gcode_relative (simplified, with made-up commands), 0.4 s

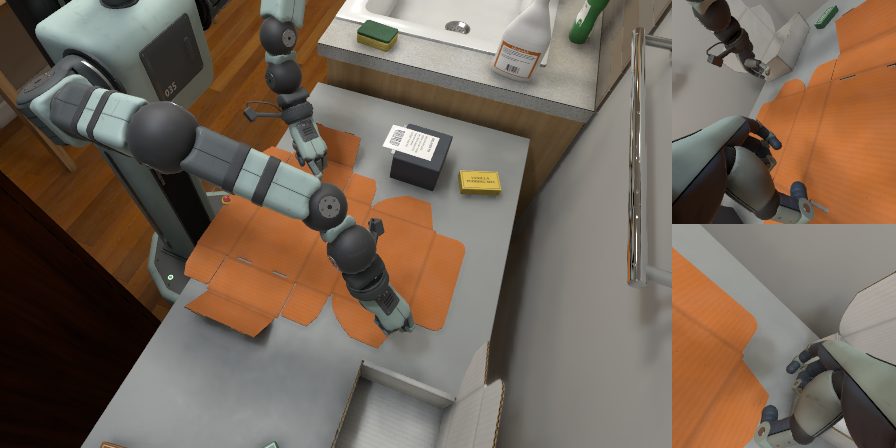R 681 -247 75, -17 3 -99, 96 -21 -17, 28, tips 13 11 90, 13 67 91, 5 37 62, -8 34 55. L 429 -26 96, 7 -8 -99, -82 56 -10, 28, tips 13 -11 91, 13 -67 92, 5 -37 63, -8 -34 56. Base. Camera 709 -512 773, -22 49 -84, 91 41 0

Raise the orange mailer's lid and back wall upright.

T1 G91 G1 X11.8 Y2.7 Z-45.1 A0.1 B-0.2 C1.5 S28.3
T2 G91 G1 X-41.8 Y-25.8 Z-18.8 A-9.2 B-9.6 C-22.5 S28.6
